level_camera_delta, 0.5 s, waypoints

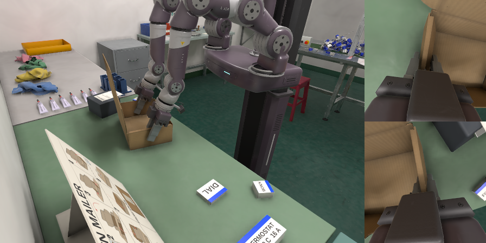R -204 512 961, -43 88 -18, -38 0 92, 13. L -114 499 735, -41 91 -11, -37 -6 93, 30. Base. Camera 545, 1 51 86, 100 -2 0

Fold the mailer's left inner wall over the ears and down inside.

R500499500499500500495 L503512497492498504489 B500500500
